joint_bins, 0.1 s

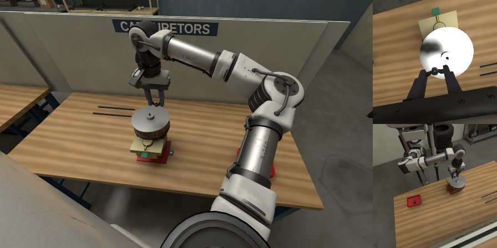R joints 9 104 -76 100 -74 100 -105, 598 332 275, 0 1 -100, -32 95 1, 35. Torso joints 646. Base. Head 26 47. Camera 242 35 638, 61 30 -73, 44 -90 0

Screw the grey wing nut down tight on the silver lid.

125 126 125 128 125 125 130 1 128 128 128 128 128 128
